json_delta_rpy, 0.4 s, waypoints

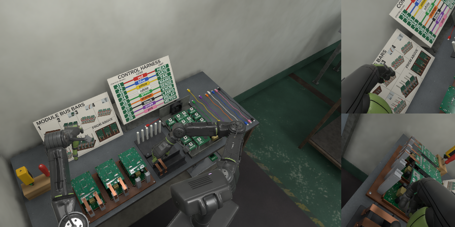R 392 -216 101, 4 9 -100, 26 96 10, 13, tips 17 27 107, 17 67 108, 6 44 74, -10 40 66, -22 39 60. L 617 74 381, -1 0 -100, -70 71 0, 96, tips 15 22 118, 21 -115 119, 4 -115 120, -13 -116 116, -28 -113 96. Base. Camera -29 294 1339, 37 -51 -78, -77 -64 5

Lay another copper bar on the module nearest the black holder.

{"right": {"position": {"x": -4.0, "y": -17.1, "z": -24.8}, "rotation": {"roll": -0.1, "pitch": 0.4, "yaw": -0.1}, "thumb": {"thumb_x": 0.0, "thumb_y": 0.1, "thumb_z": 0.0}, "index": {"index_x": 0.0, "index_y": -0.1, "index_z": -0.1}, "middle": {"middle_x": 0.0, "middle_y": 0.1, "middle_z": 0.3}, "ring": {"ring_x": 0.0, "ring_y": 0.4, "ring_z": -0.1}, "little": {"little_x": 0.1, "little_y": 0.0, "little_z": 0.1}}, "left": {"position": {"x": 0.8, "y": 0.3, "z": -0.7}, "thumb": {"thumb_x": -0.1, "thumb_y": 0.0, "thumb_z": 0.0}, "middle": {"middle_x": 0.0, "middle_y": 0.3, "middle_z": 0.6}, "ring": {"ring_x": 0.0, "ring_y": -0.2, "ring_z": -0.1}, "little": {"little_x": 0.1, "little_y": -0.2, "little_z": 0.3}}}
